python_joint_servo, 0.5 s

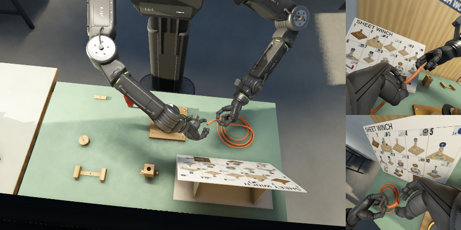R joints 75 -1 -96 56 115 -49 56, 498 192 995, -65 61 -45, 70 26 -66, 23, tips 13 22 105, 20 57 106, 6 57 105, -8 34 55, -18 33 50. L joints -8 68 -29 110 22 2 103, 446 242 950, 23 -85 -47, -96 -26 0, 0, tips 15 -38 90, 15 -53 91, 6 -37 56, -9 -35 49, -18 -34 45. Torso joints 828. Camera 840 64 1819, -41 0 -91, -9 100 4
right.servo_j([1.303, -0.010, -1.675, 0.974, 2.002, -0.848, 0.986])
right.gripper.move(0.023)
right.move_thumb(0.013, 0.022, 0.105)
right.move_index(0.020, 0.057, 0.106)
right.move_middle(0.006, 0.057, 0.105)
right.move_ring(-0.008, 0.034, 0.055)
right.move_little(-0.018, 0.033, 0.050)
left.servo_j([-0.145, 1.191, -0.507, 1.928, 0.378, 0.042, 1.800])
left.gripper.move(0.000)
left.move_thumb(0.015, -0.038, 0.090)
left.move_index(0.015, -0.053, 0.091)
left.move_middle(0.006, -0.037, 0.056)
left.move_ring(-0.009, -0.035, 0.049)
left.move_little(-0.018, -0.034, 0.045)
torso.move(0.828)

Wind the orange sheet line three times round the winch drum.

right.servo_j([1.253, -0.051, -1.674, 0.994, 1.928, -0.806, 1.056])
right.move_thumb(0.013, 0.022, 0.104)
left.servo_j([-0.146, 1.192, -0.506, 1.930, 0.379, 0.042, 1.800])
left.move_thumb(0.016, -0.040, 0.089)
left.move_index(0.015, -0.052, 0.090)
